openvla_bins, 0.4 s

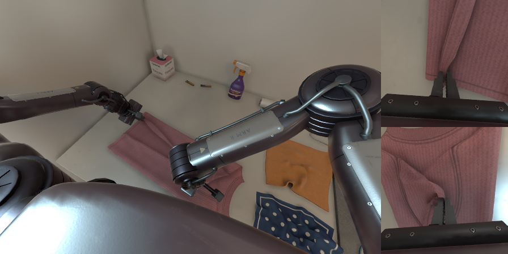R 29 212 572, 13 41 90, -52 80 -29, 2. L -263 -47 771, 22 24 95, -49 87 -11, 5. Base. Head 20 54. Camera 628, 0 -58 -81

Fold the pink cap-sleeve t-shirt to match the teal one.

127 129 130 129 128 128 0 128 129 128 128 128 128 16 128 128 128 128 128
